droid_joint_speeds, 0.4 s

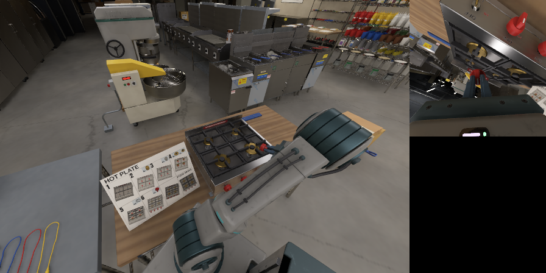R joints 124 42 16 105 66 52 9, 37 -554 265, 75 -38 -54, 11 88 -47, 11. Torso joints 603. Base. Head -53 43. Camera -27 83 860, 44 -59 -68, -80 -60 0

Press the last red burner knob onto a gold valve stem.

[0.15, 0.49, -0.29, -0.68, -0.14, 0.57, 0.88, 1.00, 0.000, 0.000, 0.000, 0.000, 0.00, 0.00]
